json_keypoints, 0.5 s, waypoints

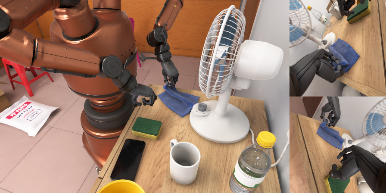R 348 -274 61, 0 -1 -100, 88 47 0, 12, tips 14 22 90, 15 56 92, 5 36 62, -8 34 55. L 399 -96 34, 1 1 -100, -76 64 0, 0, tips 14 -32 90, 16 -45 92, 5 -37 52, -8 -36 47. Camera 548 -778 543, -28 72 -63, 95 32 -6
{"right": {"points": [347.7, -272.8, 180.7, 334.0, -281.1, 60.7, 362.0, -266.4, 60.6], "thumb": [14.3, 22.0, 90.1], "index": [14.8, 56.3, 91.7], "middle": [5.3, 36.1, 62.2], "ring": [-8.2, 33.7, 55.3]}, "left": {"points": [397.8, -96.6, 154.1, 391.2, -89.5, 34.1, 406.5, -102.4, 34.2], "thumb": [13.6, -32.1, 90.5], "index": [15.7, -44.7, 91.7], "middle": [5.4, -37.5, 52.5], "ring": [-8.2, -36.2, 47.3]}}

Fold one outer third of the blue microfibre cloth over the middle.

{"right": {"points": [364.7, -199.3, 177.0, 351.1, -207.6, 57.0, 379.0, -192.8, 57.0], "thumb": [14.4, 21.8, 90.1], "index": [14.5, 55.8, 91.4], "middle": [5.4, 36.1, 62.0]}, "left": {"points": [408.1, -62.4, 155.3, 401.2, -54.5, 35.3, 415.6, -68.3, 35.3], "thumb": [17.4, -49.1, 79.4], "index": [20.0, -28.1, 79.8], "middle": [5.4, -37.6, 52.5]}}
